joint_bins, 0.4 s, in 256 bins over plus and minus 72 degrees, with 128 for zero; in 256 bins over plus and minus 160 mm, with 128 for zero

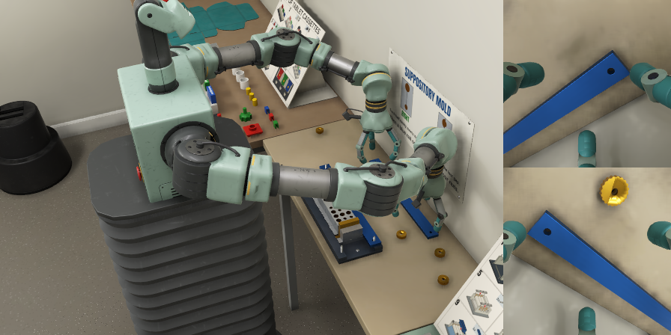R joints 77 23 -91 62 -118 91 87, 606 -147 60, -3 12 -99, -25 96 13, 110, tips 0 -63 147, 54 31 147, -54 31 147. L joints 83 19 -106 59 -103 81 93, 613 132 57, -3 -12 -99, 21 97 -12, 80, tips 0 48 147, 42 -24 147, -42 -24 147. Torso joints 454. Base. Camera -49 -1193 1164, 16 78 -61, 96 -28 -10

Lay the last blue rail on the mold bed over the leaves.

124 126 127 123 127 124 126 197 128 128 128 128 128 128 128 128 128 123 126 128 123 128 125 127 143 128 128 128 128 128 128 128 128 128 128 128 128 128
